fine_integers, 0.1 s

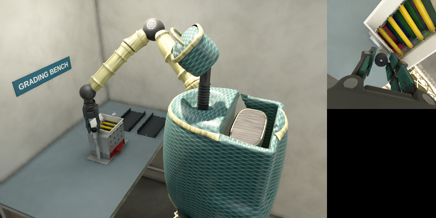R 715 -107 230, 0 0 -100, -84 -54 0, 37. Base. Camera -201 869 1084, 38 -78 -50, -90 -43 -1
71476,-10684,22970,27577,-15013,-61,3712,0,0,0

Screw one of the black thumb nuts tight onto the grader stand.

71495,-10719,22944,30350,-8027,-57,3714,0,0,-5
